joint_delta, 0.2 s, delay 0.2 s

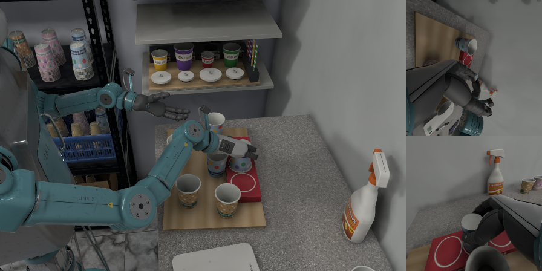R joints 52 -1 -57 62 -11 -63 126, 659 -1 1027, 56 46 -68, 64 -77 1, 47, tips 15 15 124, 21 76 125, 4 78 125. L joints 0 28 -14 121 41 -28 144, 488 147 1134, 60 -67 43, -58 0 82, 88, tips 15 5 124, 21 -98 125, 4 -98 126. Torso joints 437. Base. Camera 263 -729 1812, 25 70 -67, 94 -33 1

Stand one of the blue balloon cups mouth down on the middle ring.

R499499500497499502501501t500499500i500501500m500500500 L500500500500500500500501t500500500i500500500m500500500 B500500500
